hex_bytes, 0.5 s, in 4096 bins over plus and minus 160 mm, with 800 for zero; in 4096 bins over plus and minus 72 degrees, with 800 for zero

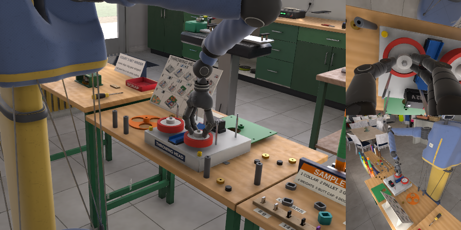R 127 657 1513, 0 100 0, -73 0 69, 34, tips 0 -28 176, 15 28 178, -15 28 178. Base. Camera 1548, 1 36 93, 100 -3 0

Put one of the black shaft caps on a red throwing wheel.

8BA64158980580773BB518007C680480082E803800833804800800800
